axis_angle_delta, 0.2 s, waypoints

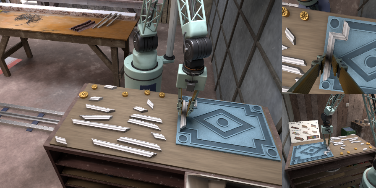R 622 32 69, 0 0 -100, 45 90 0, 24. Base. Camera 1277 -378 786, -74 21 -64, 26 96 1

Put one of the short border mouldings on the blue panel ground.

position: 0.0 0.1 -0.6; rotation: 0.25 -0.97 -0.06 0.1; gripper: 1.5
base: 0.0 0.0 0.0
